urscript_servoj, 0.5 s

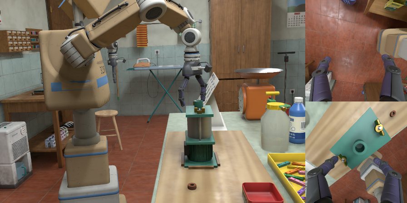R joints 125 24 -126 91 -68 30 -57, 434 -255 245, 0 0 -100, -86 -50 0, 91, tips 0 -54 146, 0 53 147. L joints -40 138 -81 79 49 42 -134, 166 714 231, 0 0 -100, 0 -100 0, 126, tips 0 75 146, 0 -74 147. Torso joints 539. Base. Camera 117 -1365 470, 14 97 -19, 99 -15 -5
servoj([2.1743, 0.4195, -2.2018, 1.5939, -1.1891, 0.5221, -0.9930]) # right
rq_move(71) # right
set_thumb([0.000, -0.054, 0.146]) # right
set_index([0.000, 0.053, 0.147]) # right
servoj([-0.7002, 2.4045, -1.4097, 1.3722, 0.8628, 0.7311, -2.3338]) # left
rq_move(0) # left
set_thumb([0.000, 0.075, 0.146]) # left
set_index([0.000, -0.074, 0.147]) # left
set_torso([0.539])
set_base([0.000, 0.000, 0.0000])

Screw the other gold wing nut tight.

servoj([2.2197, 0.2799, -2.2461, 1.4045, -1.2064, 0.6733, -1.2612]) # right
rq_move(106) # right
set_thumb([0.000, -0.055, 0.146]) # right
set_index([0.000, 0.034, 0.147]) # right
servoj([-0.7006, 2.4040, -1.4085, 1.3707, 0.8624, 0.7318, -2.3330]) # left
set_base([0.000, 0.000, -0.0002])
